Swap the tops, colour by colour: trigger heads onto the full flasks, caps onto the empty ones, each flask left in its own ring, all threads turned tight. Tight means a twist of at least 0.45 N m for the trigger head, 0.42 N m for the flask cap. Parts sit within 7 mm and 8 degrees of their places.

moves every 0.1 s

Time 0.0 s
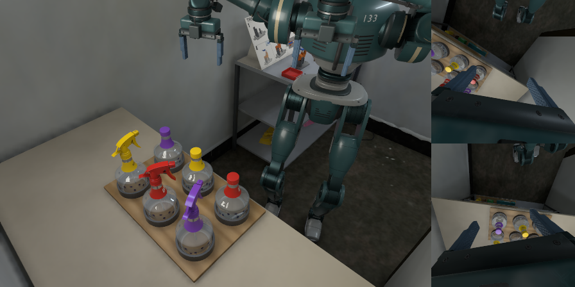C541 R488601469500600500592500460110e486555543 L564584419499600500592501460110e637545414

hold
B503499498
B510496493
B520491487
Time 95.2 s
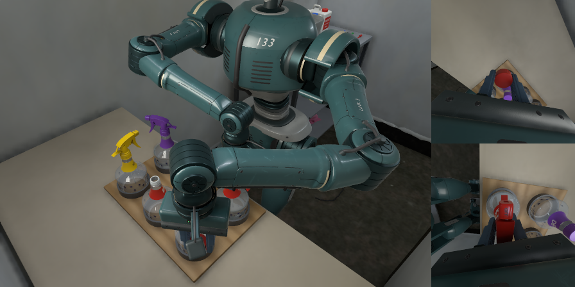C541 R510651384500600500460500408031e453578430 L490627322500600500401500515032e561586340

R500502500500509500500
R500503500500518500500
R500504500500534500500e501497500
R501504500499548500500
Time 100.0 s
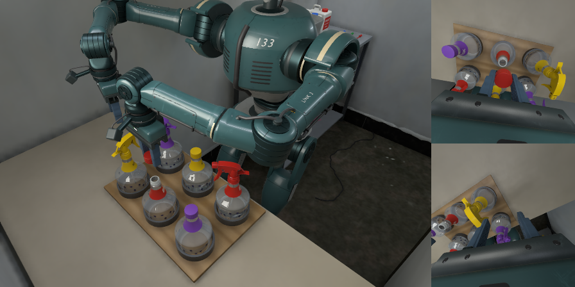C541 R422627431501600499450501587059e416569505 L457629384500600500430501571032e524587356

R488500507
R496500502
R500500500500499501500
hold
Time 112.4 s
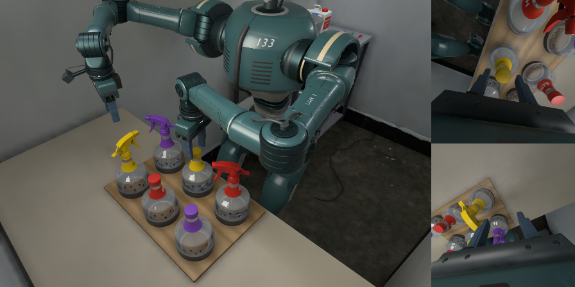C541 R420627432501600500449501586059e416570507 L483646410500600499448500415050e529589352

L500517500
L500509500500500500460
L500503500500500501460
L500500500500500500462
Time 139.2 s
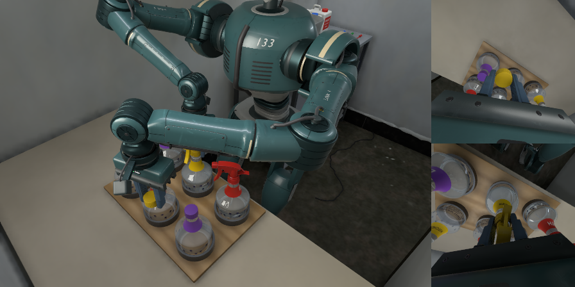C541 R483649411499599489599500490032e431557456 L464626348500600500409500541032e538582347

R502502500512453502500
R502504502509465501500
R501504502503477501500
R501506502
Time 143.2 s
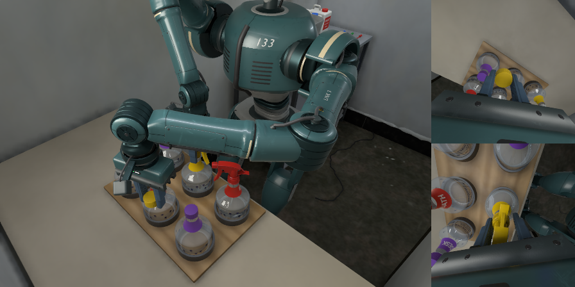C541 R484651411500600500535500594042e464532446 L464626348500600500409500541032e538582347

hold
hold
hold
R500496500
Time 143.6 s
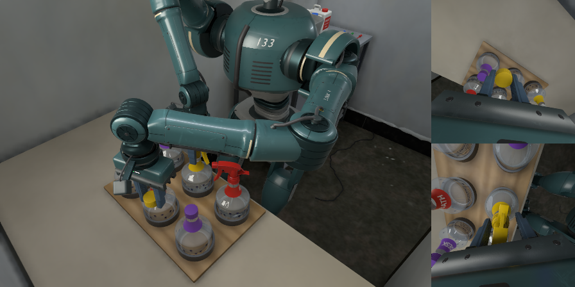C541 R484651411500600500536500593052e464532446 L464626348500600500409500541032e538582347

R500477500
R500456500500496500500
R500448501500477500500
R500453501501455500500
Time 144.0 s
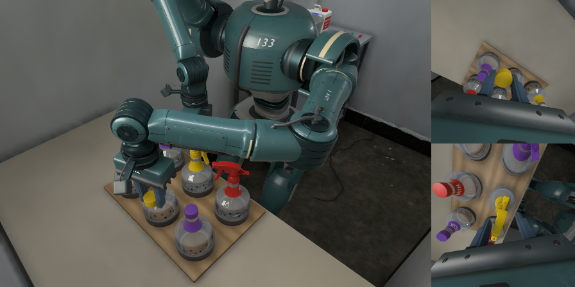C541 R484636411500600499522501598052e459526456 L464626348500600500409500541032e538582347

R499472500501444500500
R499491499501442500500
R500500499501443500500
R500501500501443500500
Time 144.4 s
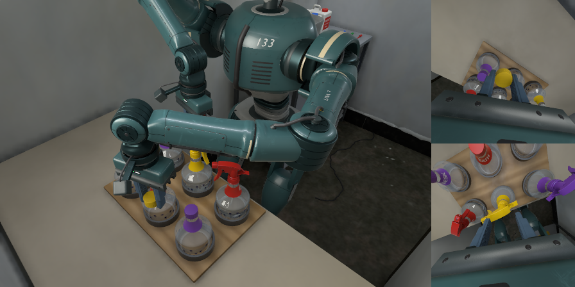C541 R484628411500600500442500581052e447531461 L464626348500600500409500541032e538582347

R500501500501443500500
R500501500501443501500
R499500500501443501500
R500500500501443500500
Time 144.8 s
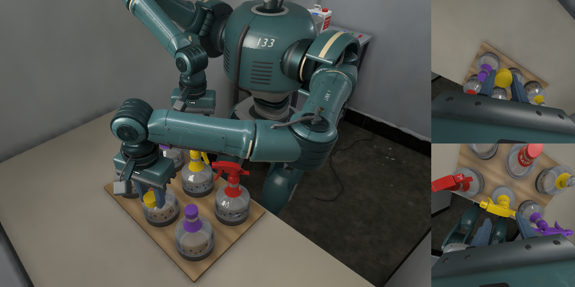C541 R484628411499600501400499499052e439539461 L464626348500600500409500541032e538582347

R500500500501443500500e487516500
R500504500501443500500
R500520499501443500500e489522493
R499537499501447500500e492528487
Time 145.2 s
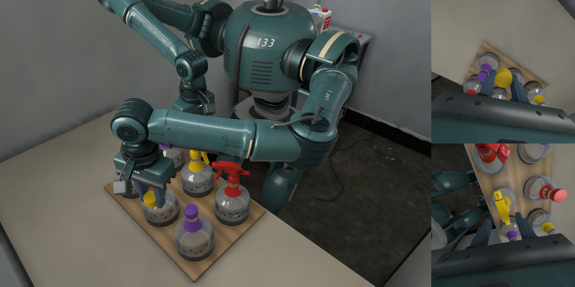C541 R484634411500600500434500425052e434548459 L464626348500600500409500541032e538582347

R499546500500466500500e496526485
R500545500e499524485
R501532500500498500500
R500518500500500500460
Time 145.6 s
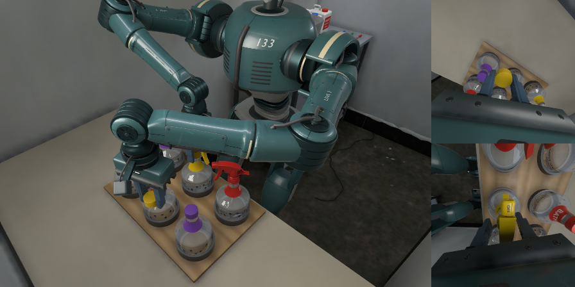C541 R484650411500600500451500413052e433558453 L464626348500600500409500541032e538582347

R500507500500500500460
R500502500500500500460
R500500500500501500460
R500500500500501500467
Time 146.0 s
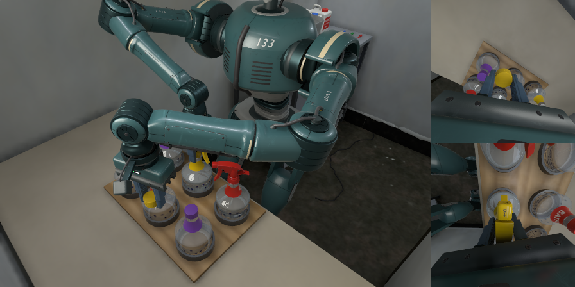C541 R484651411500600500451500413032e433559452 L464626348500600500409500541032e538582347

hold
R500500500500501500500
R500502500500508500500
R500504500499518500500
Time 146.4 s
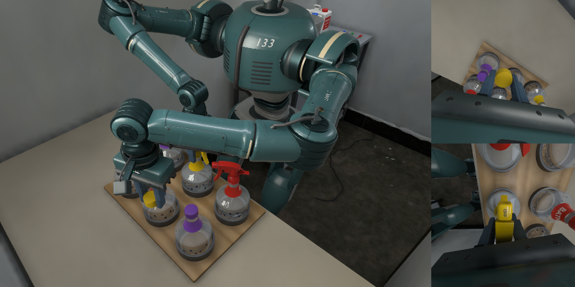C541 R484651411500600501444500417031e433559452 L464626348500600500409500541032e538582347

R500504501499534500500
R500504501499549500500e505494497
R500506501499556500500
R501509501499557500500
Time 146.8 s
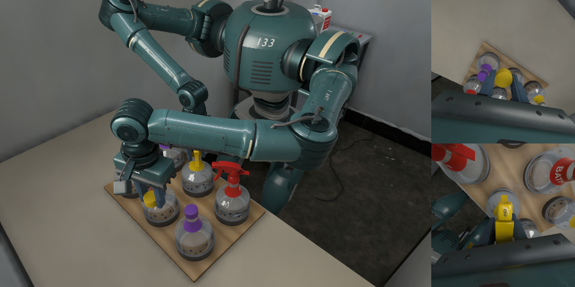C541 R483651411500600501403500474031e434557451 L464626348500600500409500541032e538582347

R501511501499557500500
R501514501498557500500
R501515502498557500500e507499493
R502516502499556500500e507499492
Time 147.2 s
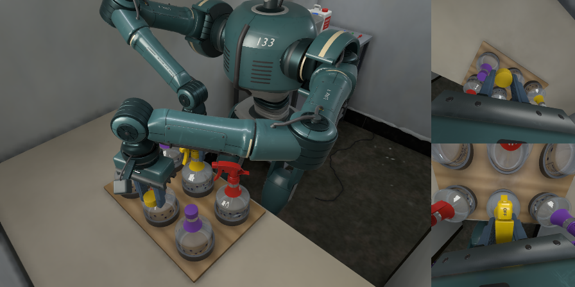C541 R483652411500600500411500546031e436555451 L464626349500600500409500541032e538582347

R502516502499551499500e507501492
R502516502499545499500e506501493
R503516502499538499500
R503516502499532499500
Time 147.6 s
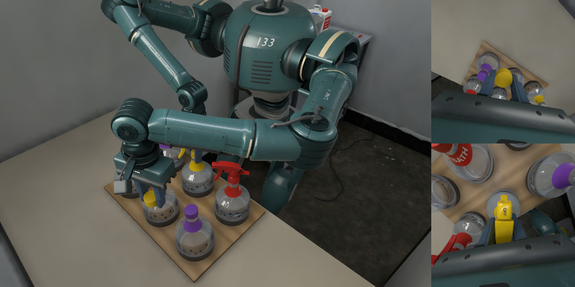C541 R483652411499600500464500593031e438552450 L464626349500600500409500541032e538582347

R503516501499530499500
R503516501500529499500
R503516501500529499500
R503516500499529499500
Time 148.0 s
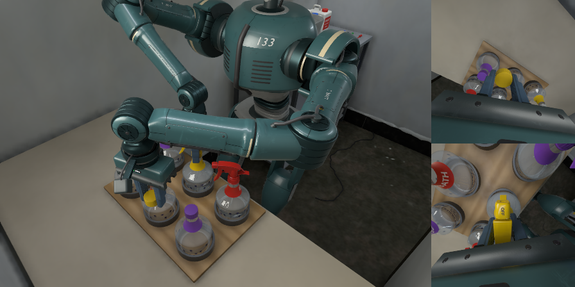C541 R483652412500600501498499600032e439551450 L464626349500600500409500541032e538582347

R502516499499523500500
R500500498501493500500
hold
hold
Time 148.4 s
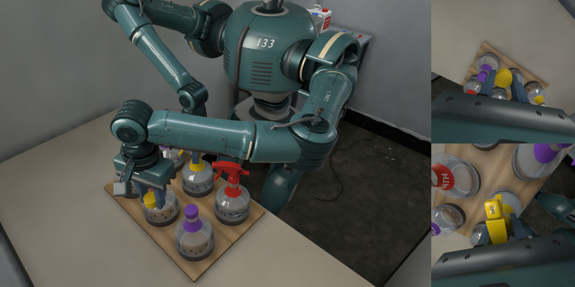C541 R483652411499600501501499600032e439551450 L464626348500600500409500541032e538582347

hold
hold
R501500501500500499518
R502498501499499499540 L499502502
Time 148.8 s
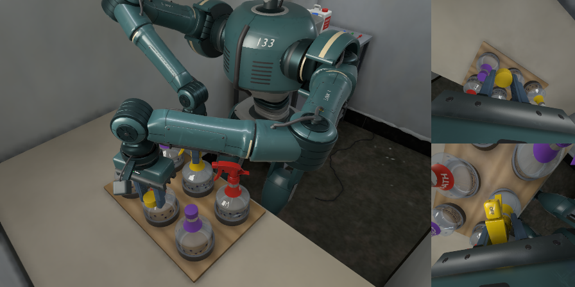C541 R483652411500600500501500600038e439551450 L464626348500600500409500541032e538581347

R501486501499499499540 L495502511500502500500
R498472499500500499540 L489502522500504500500
R498456499500501500540 L482501533500505499500
R498447502501501500540 L478502541500506499500
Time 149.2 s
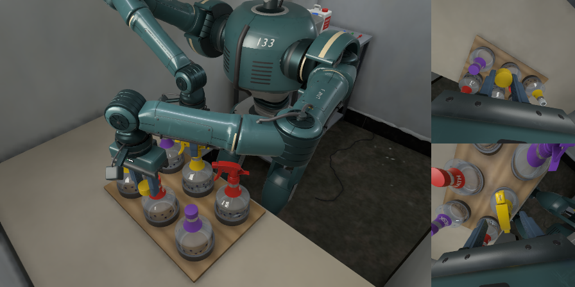C541 R483641411500600499501501600070e438545456 L459627357500600500411500545032e533582350

R491448513501505500540 L475502547500507500500
R481458524500510500500 L473503550500507501500
R471476536500514500500 L472503552500506501500
R465493543500515500500 L472502552500506500500
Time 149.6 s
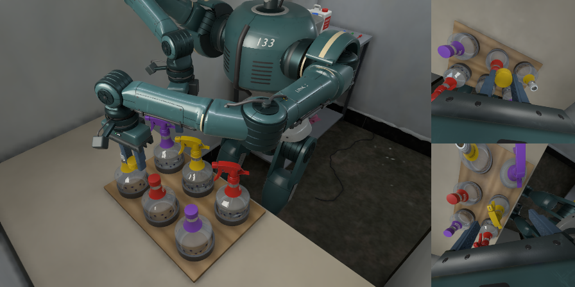C541 R474623423500600500517500599110e433537475 L446628381500600500416500555032e519582360

R462502546500516500500 L472502551500506500500
R461505547500516500500e485509564 L473502551500506500500
R462505548501516500500 L475502548500507501500
R462505547501516500500e487534569 L478502542500507501500
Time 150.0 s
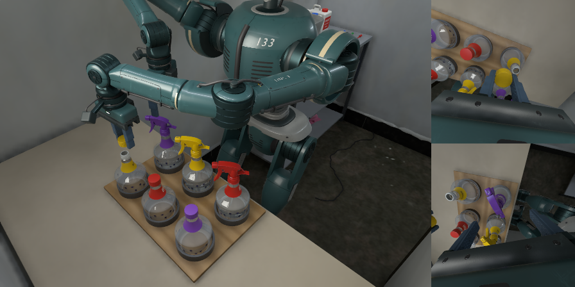C541 R458624443501600499540500592110e426541503 L435629402500600500422500563032e506581376

R462505547500517500500e488556572 L483502532500505500500
R461506547501517500500e495565572 L487501523500504500500
R464505544501517501500e506561561 L493500512
R469505539501516501500
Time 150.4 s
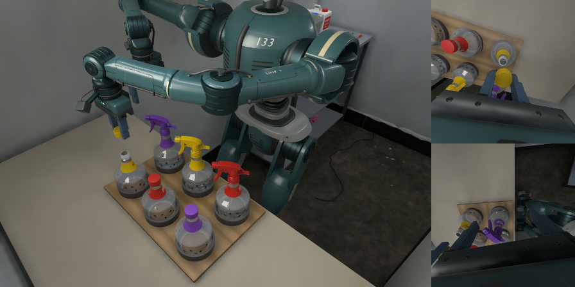C541 R442626462501600499561500579110e425567533 L430629411500600500425500566032e501580387

R475504531501514501500
R481502522501512501500
R490501512501507501500
hold
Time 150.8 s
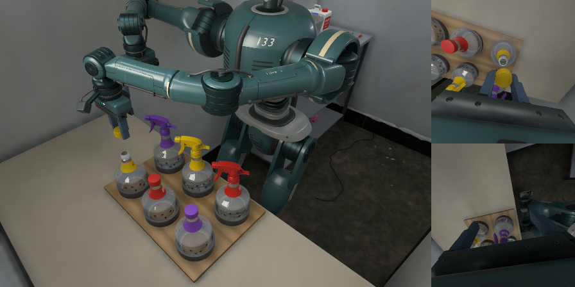C541 R436627470500600499571501570110e430578545 L430629410500600500425500566032e501580387

R499500500
hold
L500502500
L499510497500501502500
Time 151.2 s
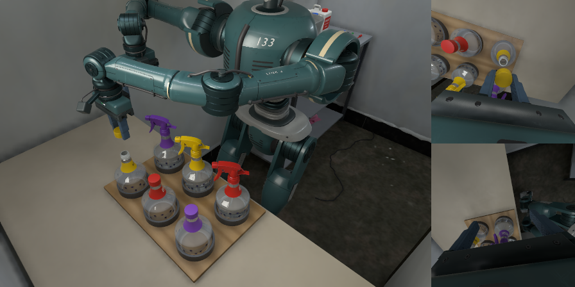C541 R436627470500600499571500570110e430578544 L430630410500600500425500566032e501581387

L498519494500501504500
L498525495500500506500
L500528498500500507500
L501525500500500507500
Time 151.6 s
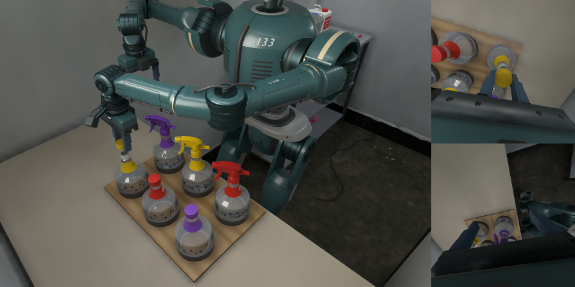C541 R436627470500600499571500570110e430578544 L430641409491600499426494567032e503586381

L501520500500497506500
L500515500501486504500
L499510500503473502500
L498506501506459500500
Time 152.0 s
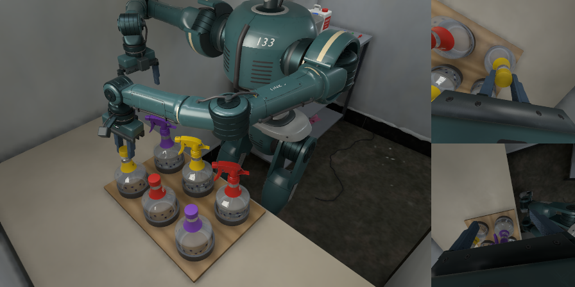C541 R436627470500600499571500570110e430578544 L430647409486599499411488543032e505590378

L496503500508448500500
L496502499507443499500
L496502499507443497500
L497502499505446492500
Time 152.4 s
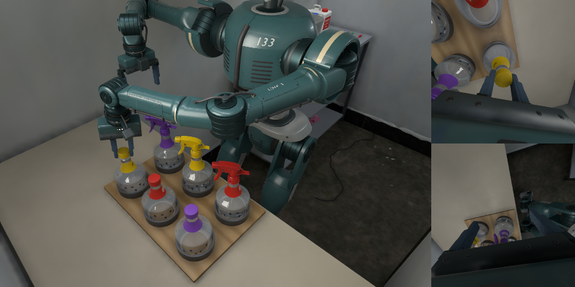C541 R436627470500600499571500570110e430578544 L428648408490599499408490462032e504592381

L500502500504452488500
L501503501502465492500
L502504500500478497500
L502504499
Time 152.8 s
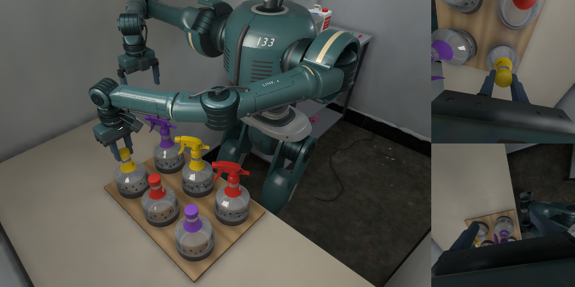C541 R436627470500600499571500570110e430578544 L428648409499600500434500425032e501592389

L501504499500501500500
hold
L501504498500502499500
hold
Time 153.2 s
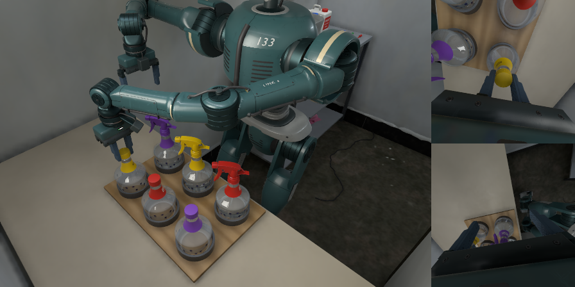C541 R436627470500600499571500570110e430578544 L428649409499600500433500426032e501592389

hold
L501505498500525499500
L501506498500549499500
L501506498500558500500
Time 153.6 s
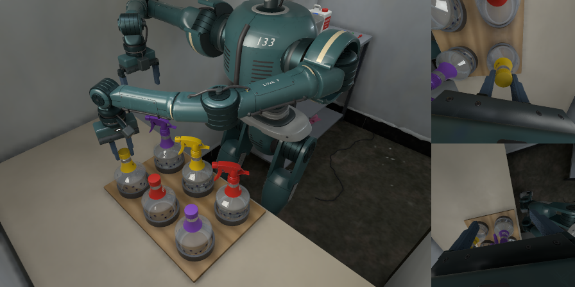C541 R436627470500600499571501570110e430578544 L429649409500600500407500463032e501592389

L501506497500558500500
L501506497500558500500
L500506497499559500500
L500506497499559500500
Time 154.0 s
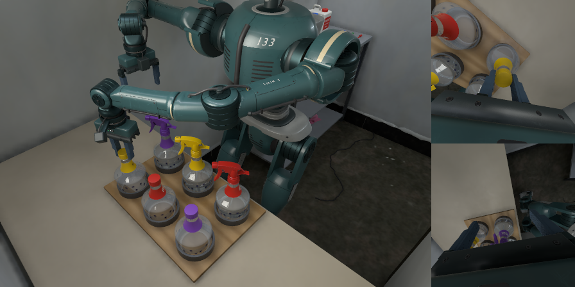C541 R436627470500600499571501570110e430578544 L429649409500600501411500545032e501591388

L499506497499559500500
L499506497499559500500
L499506498499559501500
L499507498500559501500
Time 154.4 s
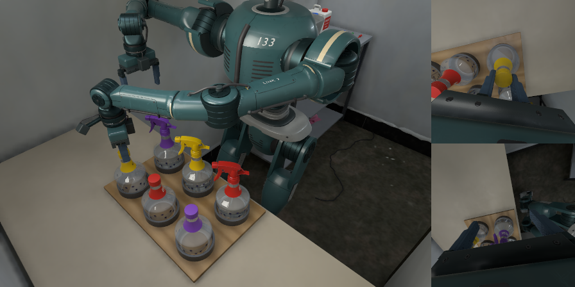C541 R436627470500600499571501570110e430578544 L429649409501600500476500597032e501590389

L498507498500559501500
L498506498500559501500
L498506498500559501500
L498506499500559501500
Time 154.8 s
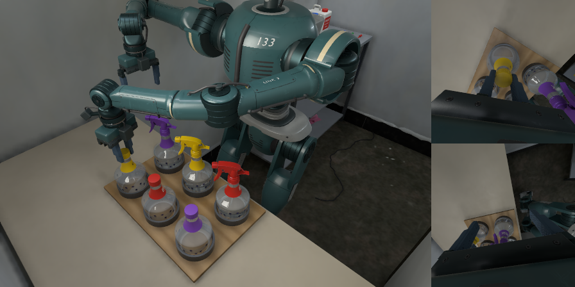C541 R436627470500600499571501570110e430578544 L429649408501600500548500588032e501590388

L498506500500559501500
L498506500501559501500
L498506500501559501500
L499506501501559501500
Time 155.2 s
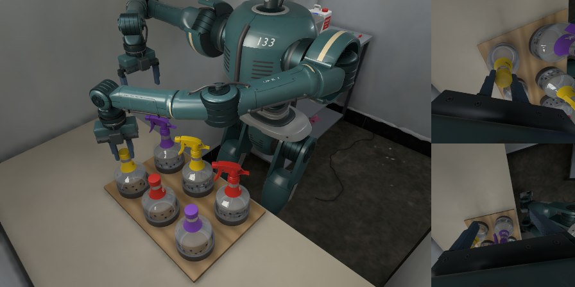C541 R436627470500600499571501570110e430578544 L429649408500600500599500511032e501590389

L499506501501560501500
L499506501501560500500
L500506501501559500500
L500506501501559500500
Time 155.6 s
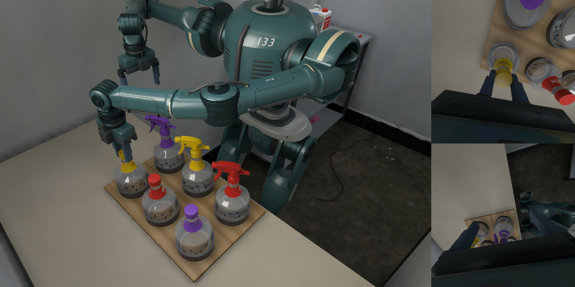C541 R436627470500600499571500570110e430578544 L429649408500600499580500440032e500589389

L501506501501559500500
L501506501501559500500
L501506500501556499500
L501506500500538499500
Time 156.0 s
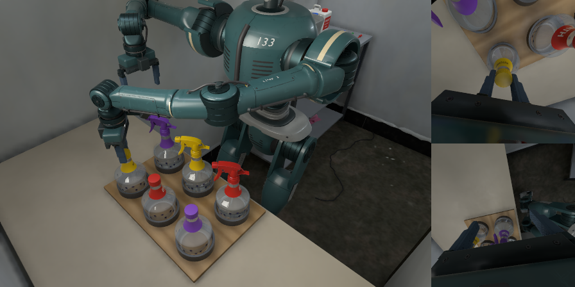C541 R436627470500600499571500570110e430578544 L428649408499600500508500400032e500589389

L502506500500518499512
hold
L500504499501503500500
hold
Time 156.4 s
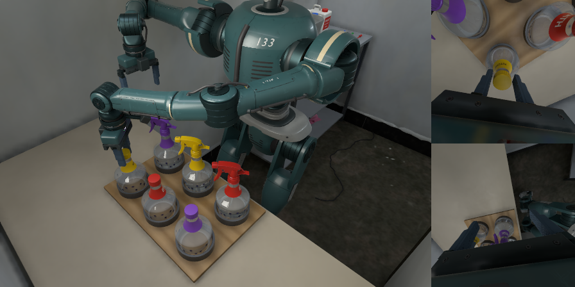C541 R436627470500600499571500570110e430578544 L429651408500600500492500400044e501590388

L500499500500497500500
L500497500500478500500
L500495500500459500500
L500496500500450500500e499502500
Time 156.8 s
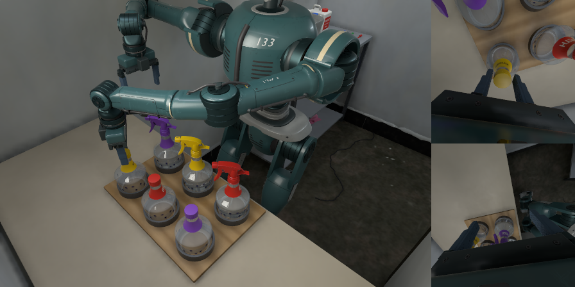C541 R436627470500600499571500570110e430578544 L429649408500600500532500405044e501589388

L500499500500449500500
L500500500500449500500
L500500500500448500500
L501500501500448500500
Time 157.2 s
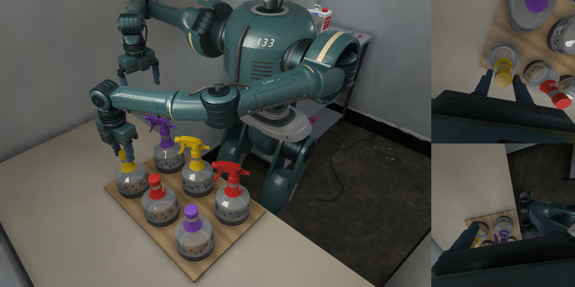C541 R436627470500600499571500570110e430578544 L429649408500600500589500455044e501590388

L500500501500448499500
L500500500500448499500
L500501500500448500500
L500501499500448500500
